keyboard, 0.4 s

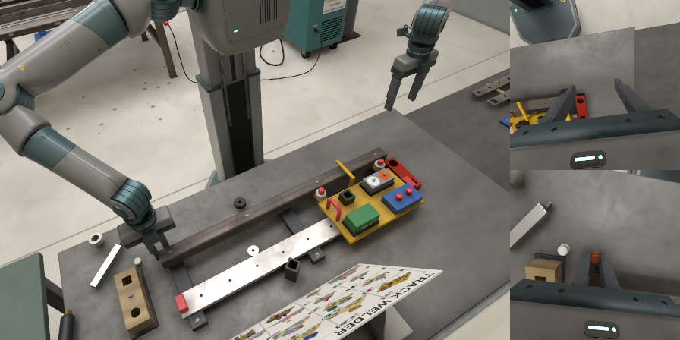R -306 820 412, 0 100 0, 88 0 47, 20. L 441 656 843, 0 100 0, 88 0 47, 90. Base. Camera 835, -4 76 65, 100 5 0

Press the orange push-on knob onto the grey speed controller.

R> d1 r11 x20
